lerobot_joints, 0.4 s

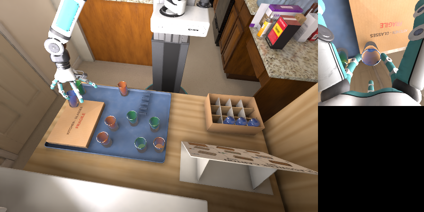R joints 48 57 78 22 35 -9, 553 -476 929, 29 -1 -96, 53 -83 17, 158, tips 0 -118 127, 111 -36 129, 21 28 153, -69 95 129, -34 -9 153. Torso joints 806. Base. Camera 986 47 1552, -56 -6 -83, -14 99 2
{"j1.pos": 48.4, "j2.pos": 57.4, "j3.pos": 77.7, "j4.pos": 21.8, "j5.pos": 34.7, "j6.pos": -9.4, "grip.pos": 100, "thumb_x.pos": 0.0, "thumb_y.pos": -118.4, "thumb_z.pos": 126.9, "index_x.pos": 111.5, "index_y.pos": -36.0, "index_z.pos": 129.5, "middle_x.pos": 20.6, "middle_y.pos": 27.9, "middle_z.pos": 153.3, "ring_x.pos": -69.0, "ring_y.pos": 94.6, "ring_z.pos": 129.4, "little_x.pos": -33.8, "little_y.pos": -9.4, "little_z.pos": 152.9, "t1.pos": 805.9, "forward.pos": 0.0, "left.pos": 0.0, "turn_left.pos": 0.0}

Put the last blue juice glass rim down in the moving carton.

{"j1.pos": 44.7, "j2.pos": 54.9, "j3.pos": 84.2, "j4.pos": 19.6, "j5.pos": 31.2, "j6.pos": -4.6, "grip.pos": 100, "thumb_x.pos": 0.0, "thumb_y.pos": -118.5, "thumb_z.pos": 126.8, "index_x.pos": 111.4, "index_y.pos": -36.0, "index_z.pos": 129.5, "middle_x.pos": 17.4, "middle_y.pos": 25.1, "middle_z.pos": 152.5, "ring_x.pos": -69.4, "ring_y.pos": 95.1, "ring_z.pos": 128.8, "little_x.pos": -30.3, "little_y.pos": -7.7, "little_z.pos": 152.1, "t1.pos": 805.8, "forward.pos": 0.0, "left.pos": 0.0, "turn_left.pos": 0.0}
